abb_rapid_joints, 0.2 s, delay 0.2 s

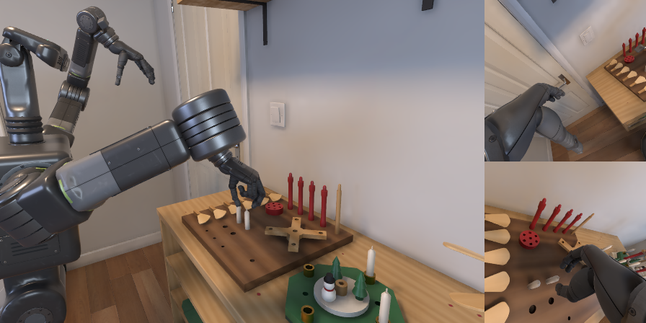R joints 121 29 -112 108 76 -91 116, 497 -144 105, -1 0 -100, 77 -64 -1, 30, tips 15 24 124, 24 69 125, 6 69 125, -10 40 66, -22 39 60. L joints 151 57 -79 95 104 -116 42, 330 306 452, 0 0 -100, -100 0 0, 96, tips 15 12 123, 21 -106 124, 4 -106 125, -13 -107 122, -28 -104 102. Torso joints 248. Base. Camera 113 -785 437, 49 83 -27, 86 -52 -4
T_ROB_R: MoveAbsJ [120.9,28.9,-111.8,108.4,76.2,-91.2,116.1], vmax, fine, tool0;
T_ROB_R: g_MoveTo 30.3;
T_ROB_R: Set_thumb [14.7,23.9,124.4];
T_ROB_R: Set_index [24.2,69.2,125.4];
T_ROB_R: Set_middle [6.3,69.1,125.2];
T_ROB_R: Set_ring [-9.7,39.8,66.4];
T_ROB_R: Set_little [-21.6,38.6,59.8];
T_ROB_L: MoveAbsJ [151.3,56.9,-79.3,94.8,104.4,-115.8,42.4], vmax, fine, tool0;
T_ROB_L: g_MoveTo 96.0;
T_ROB_L: Set_thumb [15.0,12.0,123.1];
T_ROB_L: Set_index [21.1,-105.7,124.2];
T_ROB_L: Set_middle [4.0,-106.2,125.3];
T_ROB_L: Set_ring [-12.5,-106.9,121.5];
T_ROB_L: Set_little [-28.1,-104.4,102.2];
Set_torso [248.4];
Set_base [0.0,0.0,0.0];

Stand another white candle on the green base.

T_ROB_R: MoveAbsJ [117.5,28.9,-113.4,109.7,71.9,-89.4,119.0], vmax, fine, tool0;
T_ROB_R: g_MoveTo 16.2;
T_ROB_R: Set_thumb [14.8,30.1,124.4];
T_ROB_R: Set_index [24.2,61.2,125.4];
T_ROB_R: Set_middle [6.4,61.1,125.1];
T_ROB_R: Set_ring [-9.8,39.8,66.4];
T_ROB_R: Set_little [-21.1,39.1,59.3];
